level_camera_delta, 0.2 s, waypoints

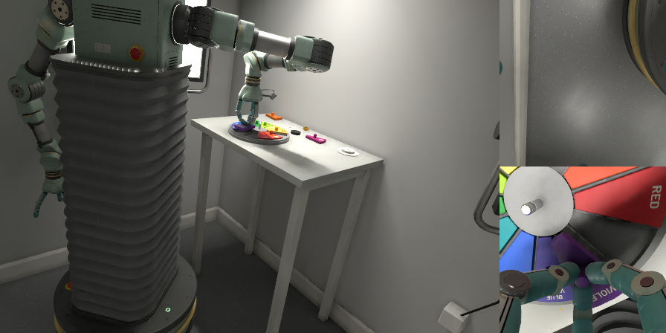R 39 369 1346, 0 100 0, -40 0 -92, 7, tips 0 -12 145, 10 6 145, -9 5 145. L -719 832 1286, 0 100 0, 98 0 -18, 142, tips 0 82 147, 71 -41 147, -71 -41 147. Base. Camera 1288, 5 38 92, 99 -13 0

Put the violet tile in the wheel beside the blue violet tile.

R499504501500501500493t500517490i480488486m519488486 L500500500
